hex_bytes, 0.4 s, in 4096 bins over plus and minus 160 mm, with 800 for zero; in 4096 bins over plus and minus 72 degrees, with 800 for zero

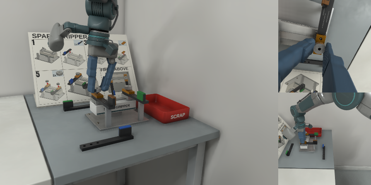R -138 177 680, -11 99 -4, -88 -12 -46, 23. Base. Camera 280, 1 26 96, 100 -3 0

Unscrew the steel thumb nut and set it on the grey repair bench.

8747D87F87FB8A8288FFA800800800
